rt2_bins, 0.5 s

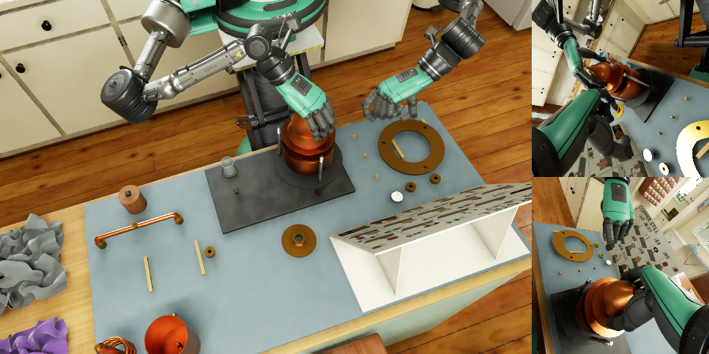R 406 -47 224, 2 1 -100, 76 64 2, 68, tips 15 6 124, 21 88 126, 4 90 125, -13 85 122, -28 85 109. L 458 122 208, 28 -16 -95, 30 95 -7, 36, tips 15 -12 111, 15 -82 112, 6 -44 75, -10 -40 66, -22 -39 59. Base. Camera 928 -279 929, -51 11 -85, 32 95 -7

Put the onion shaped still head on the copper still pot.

0 128 129 118 128 126 128 113 128 128 128 128 128 128 128 128 128 128 128 128 128 128 128 128 128 128 128 128 128 159 128 128 128 128 128 128 128 128 128 128 128 128 128 128 128 128 128 128
